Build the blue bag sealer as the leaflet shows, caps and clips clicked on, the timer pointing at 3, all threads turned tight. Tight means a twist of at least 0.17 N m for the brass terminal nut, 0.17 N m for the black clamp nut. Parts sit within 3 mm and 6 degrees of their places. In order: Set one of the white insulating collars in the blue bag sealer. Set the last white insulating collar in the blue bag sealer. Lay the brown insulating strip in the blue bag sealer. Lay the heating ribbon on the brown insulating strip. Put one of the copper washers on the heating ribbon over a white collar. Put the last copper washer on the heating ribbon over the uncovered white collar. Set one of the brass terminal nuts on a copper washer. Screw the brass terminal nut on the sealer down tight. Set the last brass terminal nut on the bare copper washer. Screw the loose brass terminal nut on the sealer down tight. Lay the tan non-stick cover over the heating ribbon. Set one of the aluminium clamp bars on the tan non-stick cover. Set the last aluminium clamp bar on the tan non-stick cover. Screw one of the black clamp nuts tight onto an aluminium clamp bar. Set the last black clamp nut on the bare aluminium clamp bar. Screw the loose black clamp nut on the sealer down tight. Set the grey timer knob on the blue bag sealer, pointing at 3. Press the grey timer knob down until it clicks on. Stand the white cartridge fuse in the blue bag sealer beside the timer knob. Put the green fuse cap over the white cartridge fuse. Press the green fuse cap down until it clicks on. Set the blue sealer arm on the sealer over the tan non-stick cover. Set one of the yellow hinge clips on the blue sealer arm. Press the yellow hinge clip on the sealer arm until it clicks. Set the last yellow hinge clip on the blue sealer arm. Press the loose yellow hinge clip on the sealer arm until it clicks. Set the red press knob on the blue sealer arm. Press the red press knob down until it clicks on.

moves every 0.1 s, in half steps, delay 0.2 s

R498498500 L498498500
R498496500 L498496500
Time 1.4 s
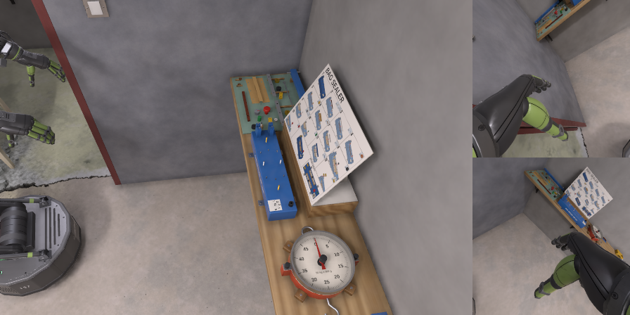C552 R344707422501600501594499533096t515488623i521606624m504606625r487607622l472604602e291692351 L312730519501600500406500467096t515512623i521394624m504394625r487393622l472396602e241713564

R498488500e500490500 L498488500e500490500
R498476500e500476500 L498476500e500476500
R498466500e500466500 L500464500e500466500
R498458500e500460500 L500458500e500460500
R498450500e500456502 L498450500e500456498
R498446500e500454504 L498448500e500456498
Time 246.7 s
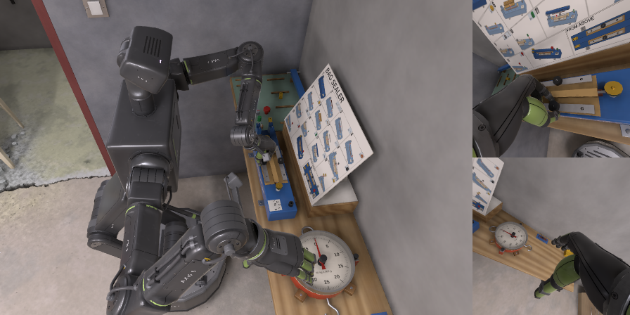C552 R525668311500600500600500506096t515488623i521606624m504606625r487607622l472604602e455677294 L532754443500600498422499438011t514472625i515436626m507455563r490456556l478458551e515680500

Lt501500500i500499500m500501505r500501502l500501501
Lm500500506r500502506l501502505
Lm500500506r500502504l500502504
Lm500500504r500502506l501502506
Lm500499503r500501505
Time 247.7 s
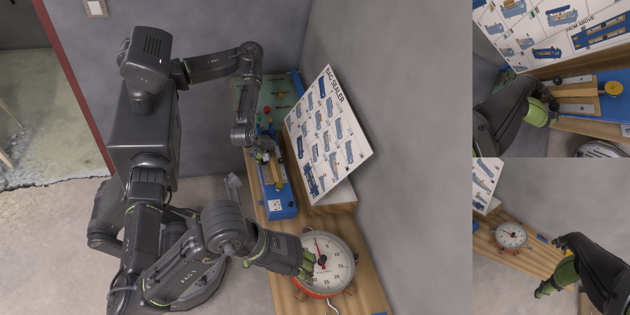C552 R525668311500600500600500506096t515488623i521606624m504606625r487607622l472604602e455677294 L532754443500600498422499438015t515474625i515432626m507456571r490460565l479461559e515680500

L520498457m500500502
L554500459i500503499
L562500497i502510498e498492500
L528498544e490486540
L472496571i500501500
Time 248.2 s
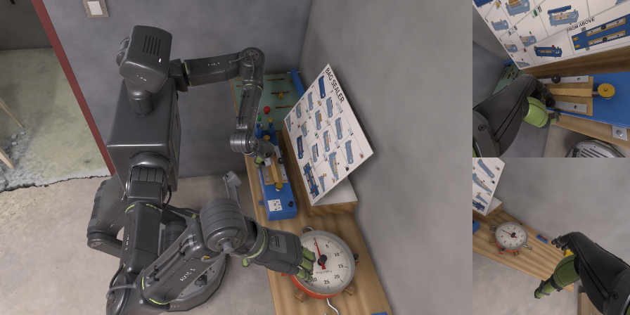C552 R525667311501600500600499506096t515488623i521606624m504606625r487607622l472604602e455677294 L533754438501600499428500431017t515474625i514428626m506456574r490460566l479461559e517682493

L439496551
L433500508t491495499
L470500460t494494499
L526500431t499498500
L559498451
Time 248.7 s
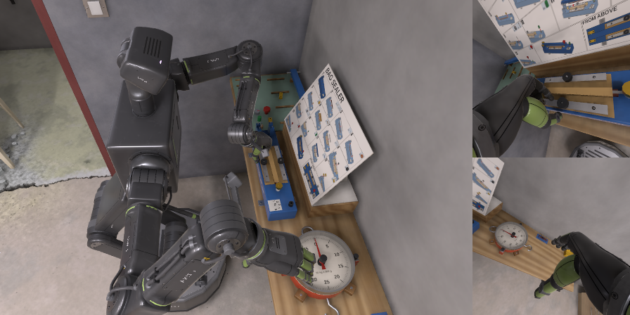C552 R525667311501600500600499506096t515488623i521606624m504606625r487607622l472604602e455677294 L527754447501600499428500431016t516476625i515433625m507456574r490460566l479461559e515681501

L560500495t501500500e500496504
L526500545i501505499e491492546
L472496573i500501500e484490565
L437498553e488492537
L432498506e503500488
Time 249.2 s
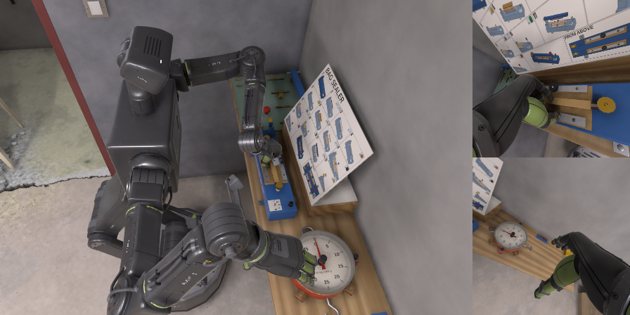C552 R526668310500600501600500506096t515488623i521606624m504606625r487607622l472604602e455676294 L537754441501600500428500431014t515474624i515433625m507456574r490460566l479461559e516681497

L470498460t494494499e513506449
L526500431t499498500
L559500451
L562500495t501500500
L525498547i501505499
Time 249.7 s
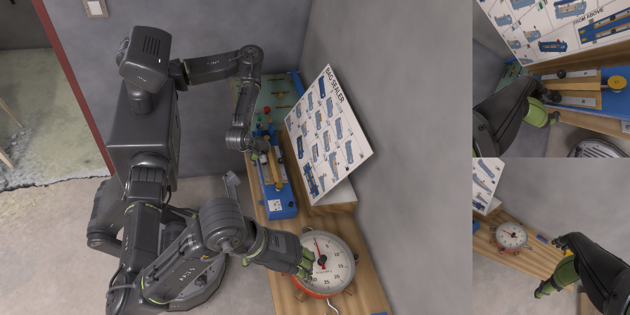C552 R525667312501600500600499506096t515488623i521606624m504606625r487607622l472604602e455677295 L529754441501600500428501430018t514474624i513424626m507456574r490460566l479461559e516681494

L470496574i500501500
L437498551e490492538
L432500506
L470498460t494494499
L526500431t498498500
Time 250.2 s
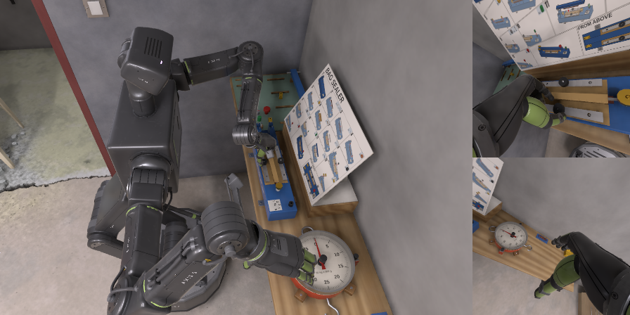C552 R525667311500600500600499506096t515488623i521606624m504606625r487607622l472604602e455676294 L529754447501600499428500431017t517477625i515433626m507456574r490460566l479461559e515681501

L559498451t500499500
L562498495t501500500
L525500547i501505499e490488541
L470498572i500501500e484488565
L437496551e490496540
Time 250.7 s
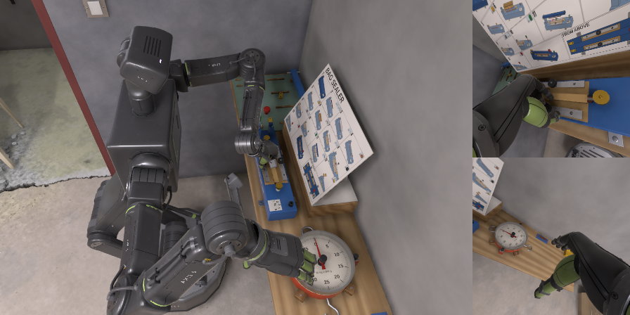C552 R526668310500600501600500506096t515488623i521606624m504606625r487607622l472604602e455677294 L537754440501600500428500431014t515473625i515432626m507456574r490460566l479461559e516681497

L432498506e503500486
L470498460t493494499
L526500431t498498500
L559500453
L562498497t501500500
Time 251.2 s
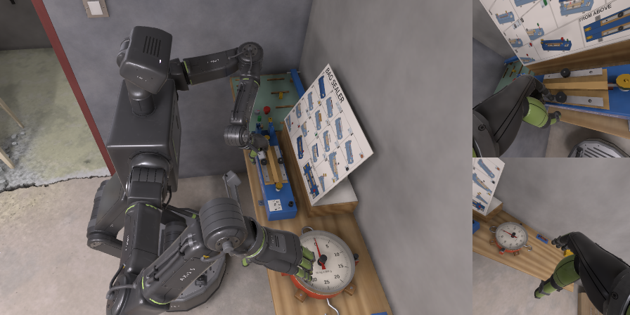C552 R525667312501600500600499506096t515488623i521606624m504606625r487607622l472604602e455677295 L527754442501600500428500431016t515474624i514429626m507456574r490460566l479461559e516682494

L526498545i501505499
L470498572
L437498551i500500499e490492538
L432500506i500499500e503494484
L470498460t494494499e513504449
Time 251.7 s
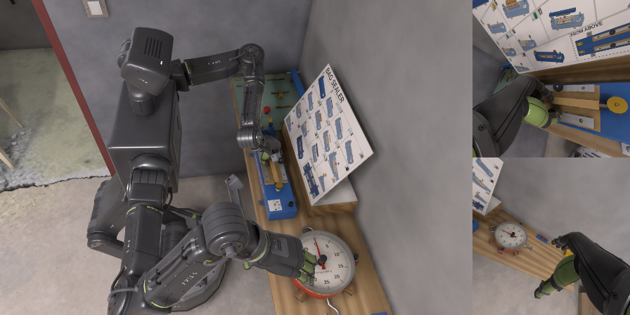C552 R525668311500600500600500506096t515488623i521606624m504606625r487607622l472604602e455677294 L535754445501600498427500431018t525478625i515433625m507456574r490460566l479461559e515682501

L526500431e516512435
L559500451t500499500e508504458
L560500497t501500500i502509499
L525498547i501505499
L472498573i500501500
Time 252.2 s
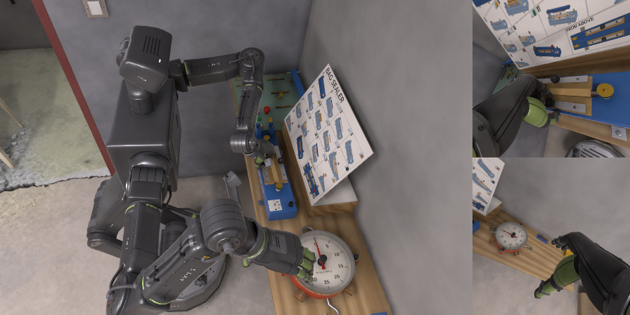C552 R525668311500600500600500506096t515488623i521606624m504606625r487607622l472604602e455677295 L533754438501600499428500431016t514473624i515429626m507456574r490460566l479461559e517682492

L450498563
L468500540i499499500
Lt493491498
Lt498498499
hold
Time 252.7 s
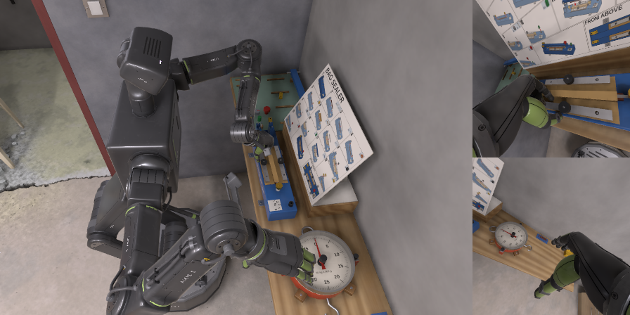C552 R525667311501600500600499506096t515488623i521606624m504606625r487607622l472604602e455677294 L531754450501600499428500431016t516476625i515433625m507456574r490460566l479461559e514681505

Lt501501500
hold
L496498502
hold
hold
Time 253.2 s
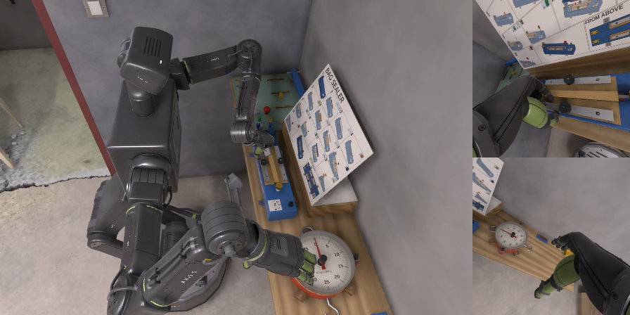C552 R525668311500600500600500506096t515488623i521606624m504606625r487607622l472604602e455677295 L531754449501600499428500431014t515474624i515433625m507456574r490460566l479461559e514681504

hold
L475498479
L462496456e515504449
L497498438e516504435
L543500438e511502441
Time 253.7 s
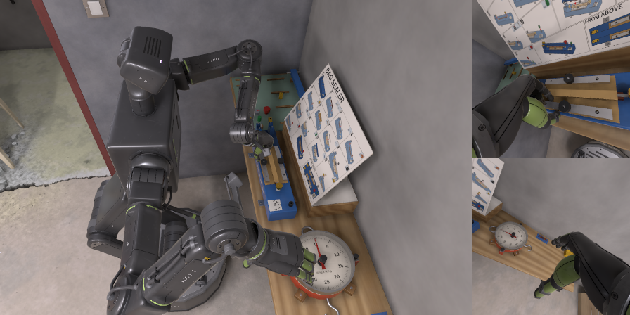C552 R525668311500600500600500506096t515488623i521606624m504606625r487607622l472604602e455677295 L529754448501600499428500431014t515474624i515433625m507456574r490460566l479461559e515682502

L564500473i501505500
L549500525i502511499
L500498564i501503500
L452498569
L432498528i500499500
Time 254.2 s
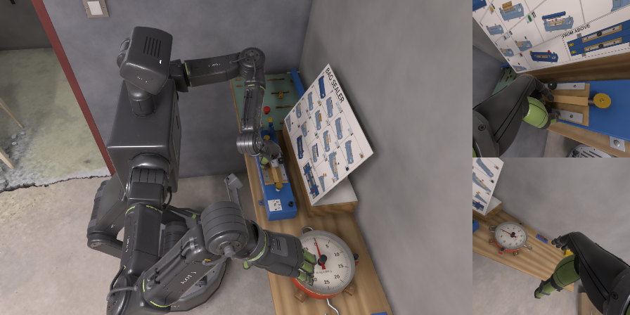C552 R525668310500600500600500506096t515488623i521606624m504606625r487607622l472604602e455677294 L537754440501600500428500431014t515474624i515434625m507456574r490460566l479461559e516682495

L445500483t490491499e508498462
L497500444t497496500i499499500e514502433
L548498435t500499500
L566496472
L549500523i502509499
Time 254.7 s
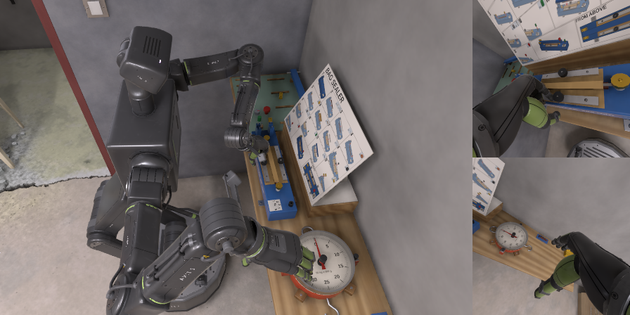C552 R525667312501600500600499506096t515488623i521606624m504606625r487607622l472604602e455677295 L527754442501600500428501431015t514474624i514430626m507456574r490460566l479461559e516682495

L498500564i501502500
L450498571
L432498530e495494510
L445500483t490492499
L497500442t497496500
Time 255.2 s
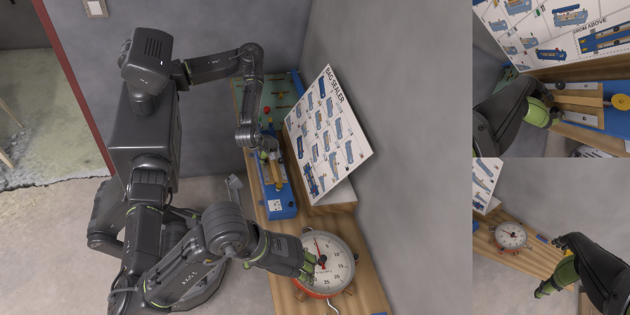C552 R525668311500600500600500506096t515488623i521606624m504606625r487607622l472604602e455677294 L533754446501600498427499431022t525481625i516433625m507456574r490460566l479461559e515682502

L546500434t499499500
L564498471
L549500525i501509499
L502498564
L452500569i500498500e485488555
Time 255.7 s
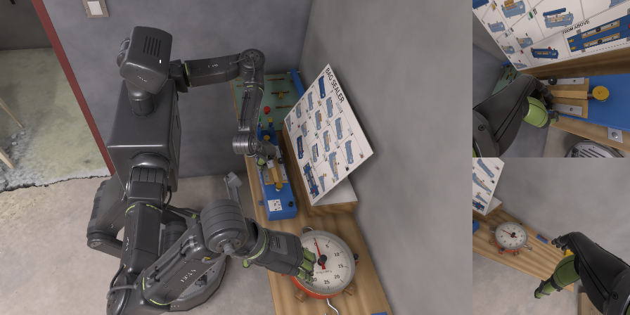C552 R525668311500600500600500506096t515488623i521606624m504606625r487607622l472604602e455677295 L534754437500600500428500431013t515474624i515435625m507456574r490460566l479461559e517683492

L432500530i500498500
L443500485t490492499
L495498444t497496499
L546498434t500499500
L566498472
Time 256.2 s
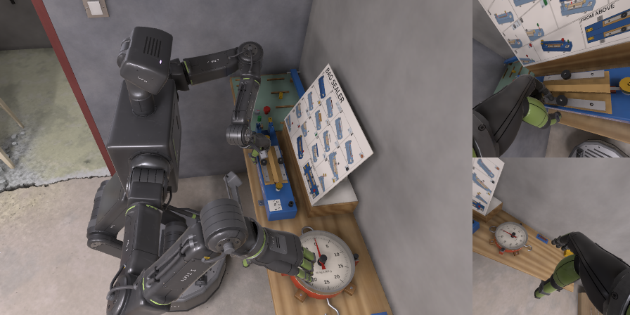C552 R525667312501600500600499506096t515488623i521606624m504606625r487607622l472604602e455677295 L526754444501600499428500431014t515474624i515433625m507456574r490460566l479461559e516682496

L551500521i501510499
L503498562i500499501e487486555
L454498570e485488557
L459500526i500498501
L483502483t489496500i500499500
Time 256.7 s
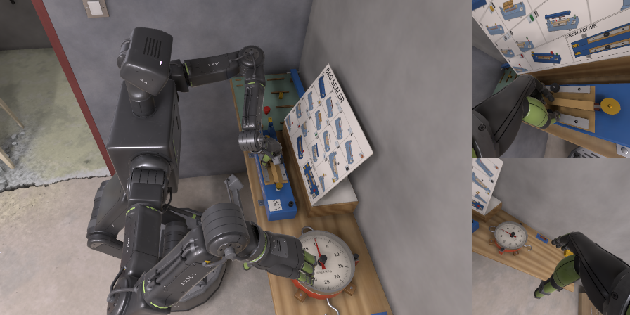C552 R525668310500600501600500506096t515488623i521606624m504606625r487607622l472604602e455677294 L536754443501600499428500431014t518475625i515435625m507456574r490460566l479461559e515681498

L499500474t490492499
L501500486t496497499
Lt498499500
Lt501501500
Lt502495500i500505500
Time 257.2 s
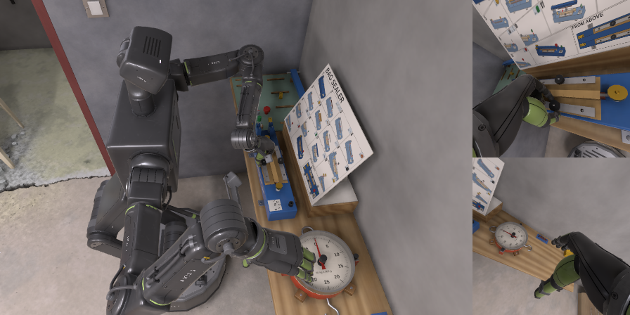C552 R525668311500600500600500506096t515488623i521606624m504606625r487607622l472604602e455677295 L532755443501600499428500431013t513473624i515433625m507456574r490460566l479461559e516682497

hold
Li500505500
Lt501493498i501508498
Lt502479493i503522492m500500497r500500497l500499498
Lt504466485i506534484l501500497
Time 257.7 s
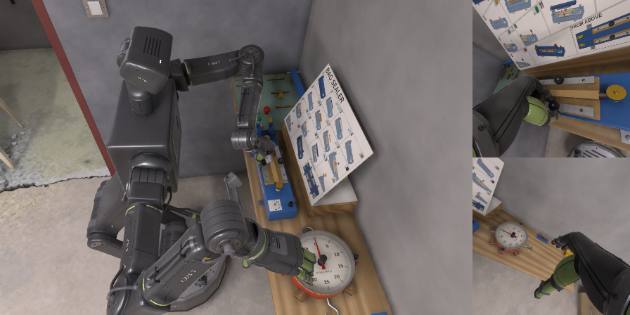C552 R525668311500600500600500506096t515488623i521606624m504606625r487607622l472604602e455677295 L532755442501600499428500431009t515470624i515436626m507456574r490460566l479461559e516682497

Lt505463482i508536481m500500497r500500497l501500497
Lt505462482i507537481m500500497r500500497l501500497
Li507537480m500500497r500500497
Lm500500497r500500497l500500498
Lm500500497r500500497l500500498
hold
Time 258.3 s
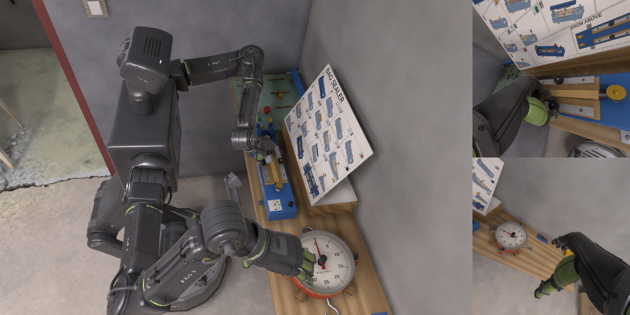C552 R525668311500600500600500506096t515488623i521606624m504606625r487607622l472604602e455677294 L532755442501600499428500431007t514469624i516437625m507456568r490460560l479461554e516682497

Lm500500497r500499497l500499498
hold
L500496504m500500497
Lt506463482m500500497r499499499l500499499
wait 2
L498498502500516500500i507536481m500499500r500499499l500499499
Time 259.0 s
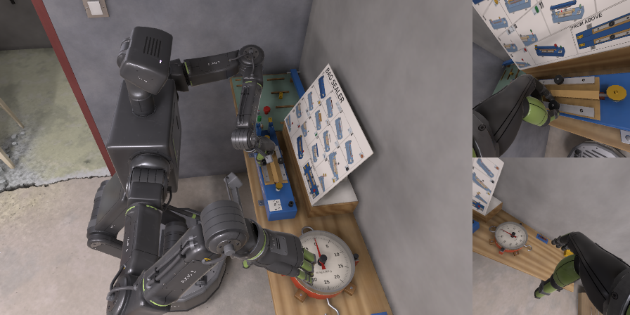C552 R525668311500600500600500506096t515488623i521606624m504606625r487607622l472604602e455677294 L532755443501600499428500431007t515469624i516438625m507456563r490459557l478459551e516682497

L498498504500534500500
L498498504500540500500
L498498504500538500500e491484524
L500498502500538500500
L500498502500538500500t499463482r500499500
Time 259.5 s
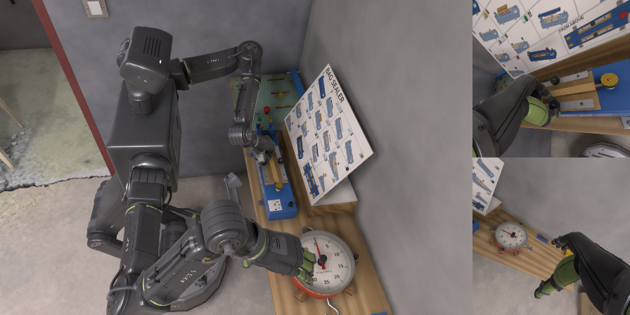C552 R525668311500600500600500506096t515488623i521606624m504606625r487607622l472604602e455677295 L532755443500600499414500450007t519469624i515438625m507455563r490458556l478458551e515681502

L500496502500540500500
L500498502500540500500
L500498502500538498500
L500498502498538500500t496463482i508536480e484490533
L500498502498540500500
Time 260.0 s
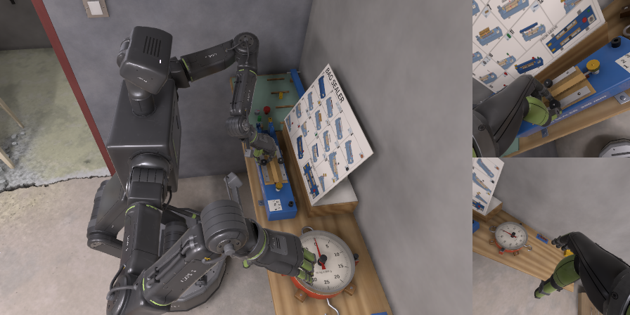C552 R525668311500600500600500506096t515488623i521606624m504606625r487607622l472604602e455677295 L532755443500600500401500484007t522469624i515438625m507455563r490457556l478458551e511678510

L500498502500540500500t494463482
L500498502500538500500
L500498502500538500500
L500498504498540500500
L500498504498540500500t492463482i507537480e478490529
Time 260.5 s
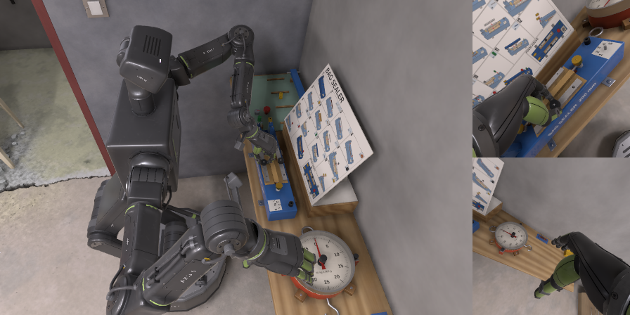C552 R525668311500600500600500506096t515488623i521606624m504606625r487607622l472604602e455677294 L532755443500600500402500520007t522469624i515438625m507455563r490457556l478458551e507677519

L500498504500540500500
L500498502500536500500
L500498502500522500500
Lt489463482i507537479
hold
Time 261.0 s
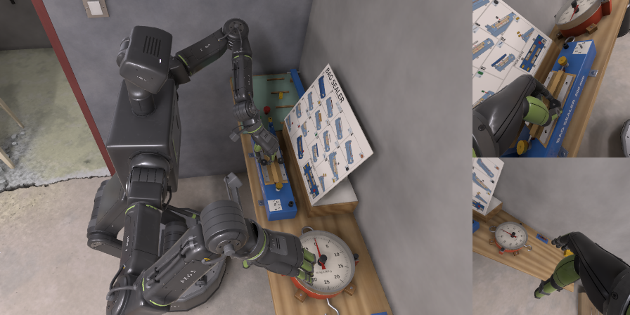C552 R525668311500600500600500506096t515488623i521606624m504606625r487607622l472604602e455677294 L532755443500600500414501551007t523468624i515438625m507455563r490457556l478458551e502675526

L498498504498502500500
hold
Lt488464482i507538479
Lt492471488i506530486
Lt495490497i502511497
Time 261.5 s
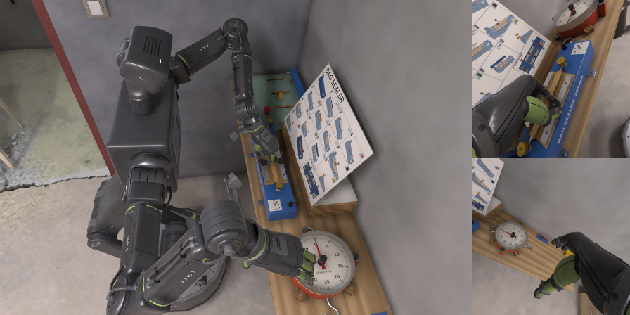C552 R525668311500600500600500506096t515488623i521606624m504606625r487607622l472604602e455677294 L532754443501600499415501553006t523468624i515438625m507455563r490457556l478458551e501675527

Lt500501500i500499500
Lt500503500i500497500
Lt499505500i500495500
Lt494508500i500493500m500502503r500502503l500501504
Lt493506500i500495500m500501506r500502506l500501503
L498498500t494503500i500499500r500501504l501502506
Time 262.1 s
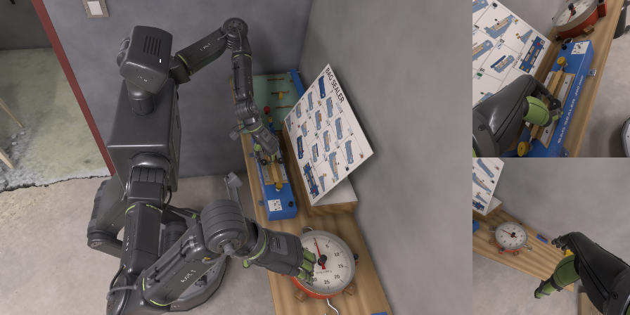C552 R525668311500600500600500506096t515488623i521606624m504606625r487607622l472604602e455677294 L532754444501600499415501553012t524471624i515434626m507455563r490457556l478458551e501675527

Lt496500500m499500506r500500502l500500503
Lm499500506r500500502l500500503
Lm500501504l500500502
Lm500500502r500500502
Lm500500501r500500502
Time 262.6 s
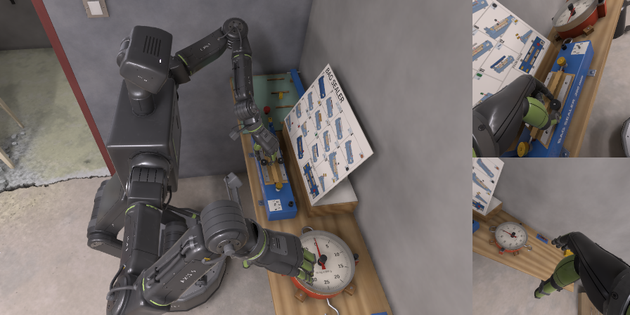C552 R525668311500600500600500506096t515488623i521606624m504606625r487607622l472604602e455677294 L532754443500600499415501553017t516476624i515431626m506456572r490459562l478460557e501675527

L498496502t499502500i499497500m500500501r500500502l500500501
L498486502i499496500r500500502
L500472504i500497500
L499456514t500501500i500499500r500501501
L496446530500502500500r500501501l501501501e465460520
L495448558500504500500e441462545
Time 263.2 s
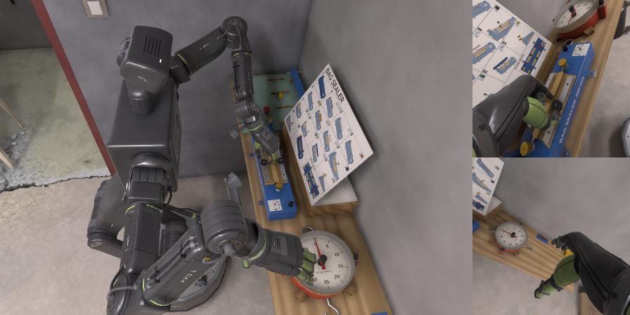C552 R525668311500600500600500506096t515488623i521606624m504606625r487607622l472604602e455677294 L533752444500600499415501553020t515478624i515428626m506457574r490459565l478460559e500673527

L493454584500504500500e420480570
L493464600500506500500e409514581
L492476604500506502500e407544581
L494496606500506502500e408560573
L494514606502508500500
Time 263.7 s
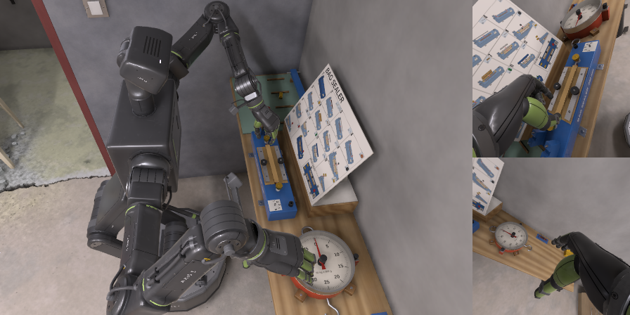C552 R525668311500600500600499506096t515488623i521606624m504606625r487607622l472604602e455677294 L532739461501600499417501556021t515478624i515428626m506457574r490460566l479461560e482668542

L494526604502508500500e415560545
L494534602502506500500
L492538602502506500500
L492538602500506500500
L492540602500506500500
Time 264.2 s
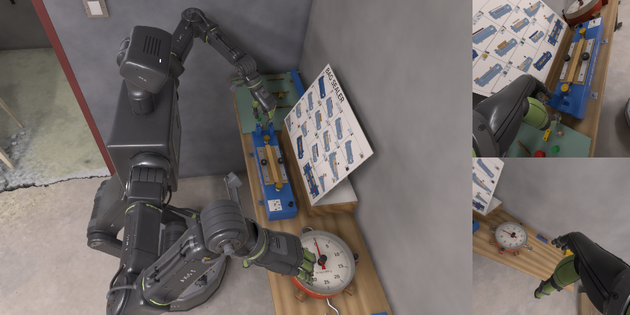C552 R525668311500600500600500506096t515488623i521606624m504606625r487607622l472604602e455677294 L531744492500600499421501561021t515478624i515428626m506457574r490460566l479461560e454686559

L495538600502506500500
L495536598502506500500
L495536592500506500500
L496540568500506500500
L498544542
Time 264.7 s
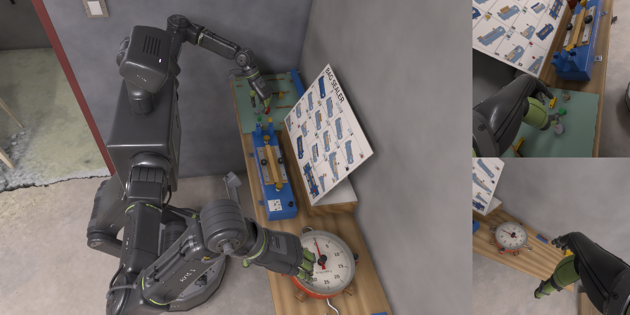C552 R525667311500600500600499506096t515488623i521606624m504606625r487607622l472604602e455677294 L529754516500600499423501564021t515478624i515428626m506457574r490460566l479461560e443692560

L499540518
L500532506
L500516500
hold
hold
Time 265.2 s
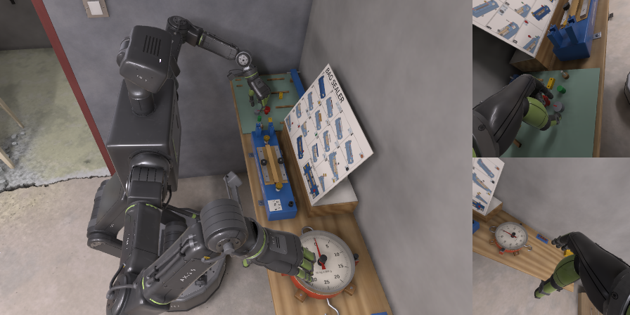C552 R525667311500600500600500506096t515488623i521606624m504606625r487607622l472604602e455677294 L529765527500600499425501566021t515478624i515428626m506457574r490460566l479461560e443693560

hold
hold
L500498498
hold
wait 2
L500510500
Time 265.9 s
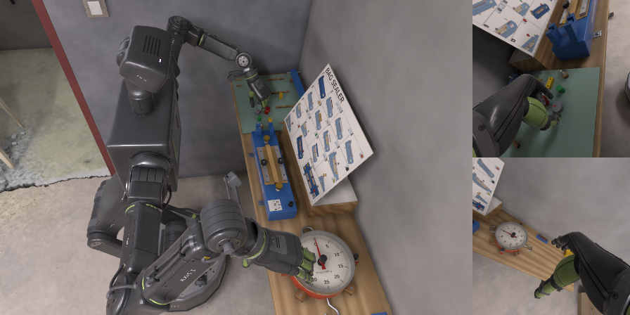C552 R525667311500600500600500506096t515488623i521606624m504606625r487607622l472604602e455677294 L529765527500600499425501566021t515478624i515428626m506457574r490460566l479461560e444693560

L500518500
L500518500
L498514500
L500508500502500498500
hold
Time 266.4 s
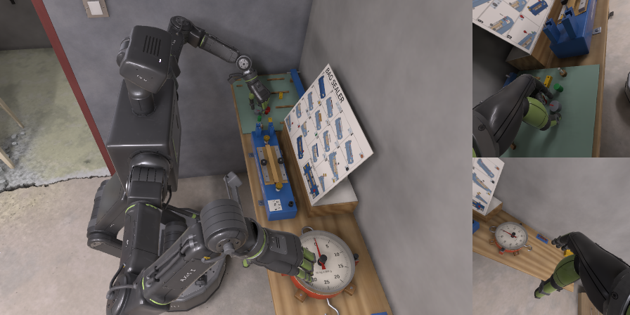C552 R525667311500600500600500506096t515488623i521606624m504606625r487607622l472604602e455677294 L530769527500600499425501566021t515478624i515428626m506457574r490460566l479461560e445693560

L498500500500500500500
hold
L498498500
Lt500495500i500506500
hold
Li500506500
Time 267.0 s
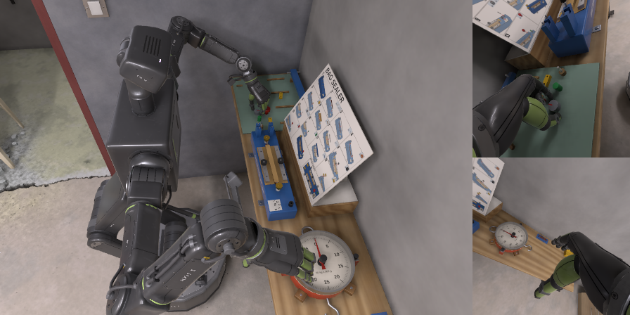C552 R525667311500600500600500506096t515488623i521606624m504606625r487607622l472604602e455677294 L530770527501600499425501566021t515478624i515428626m506457574r490460566l479461560e445694560

Lt500496500i500506500
Lt500496500i501506500
Li501507500
Li501505498
Lt501493498i501508497m500500498r500499498l500500498
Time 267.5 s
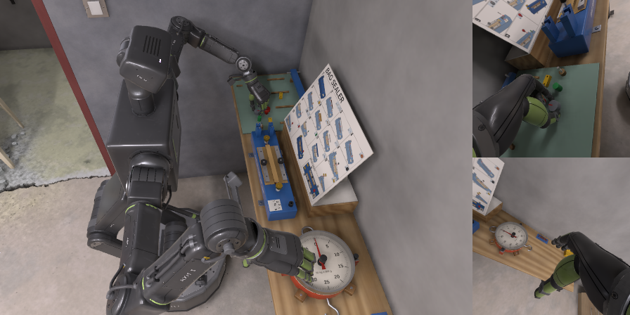C552 R525668311500600500600500506096t515488623i521606624m504606625r487607622l472604602e455677294 L530770527501600499425501566011t515473624i515435626m506457574r490460566l479461560e445694560

Lt501489497i501510496m500500497r500500497l501500497
Li501509498m500500497
Lt500489497i501510498m500500497r500500497l501499497
Lm500500497r500500497
Lm500500497l500500498
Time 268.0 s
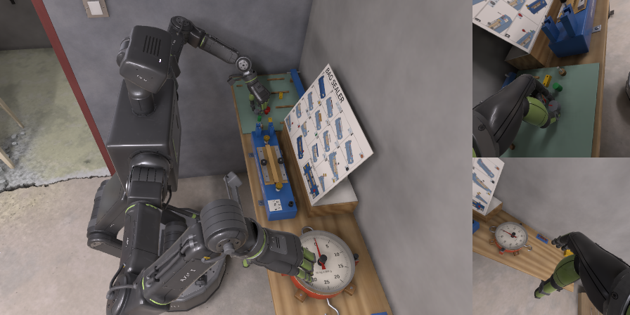C552 R525667311500600500600500506096t515488623i521606624m504606625r487607622l472604602e455677294 L530770527501600499425501566010t515472624i515437625m507457571r490460563l479461557e445694560

Lt501490498i502511497m500500497r500500497l500500498
L500488500
L500476498m500500497r500499497l500499498
L501464490
L501452476m500500497l500499498
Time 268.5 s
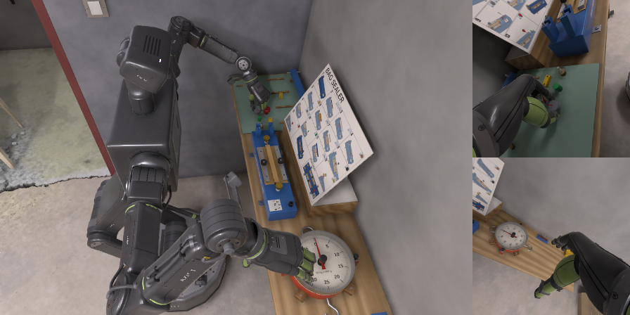C552 R525668311500600500600500506096t515488623i521606624m504606625r487607622l472604602e455677294 L530769527501600499425501566010t515472624i515437626m507456567r491460559l479460554e445694560

L503446450m500499498r499499498
L506442426
L509442414500502500500
L509442410
L509442410500502500500m500499499r500498499l500499500
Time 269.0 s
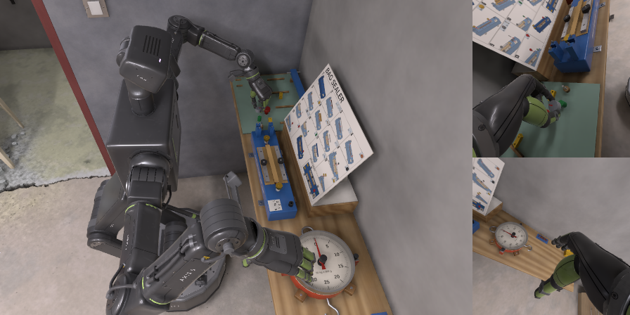C552 R525667311500600500600500506096t515488623i521606624m504606625r487607622l472604602e455677294 L531755514501600500425501566010t515472624i516437626m507455564r490458556l479459551e447692560

L509444410
L509452406
L507462402
L507472400500502500500e578464470
L508482398e584462461
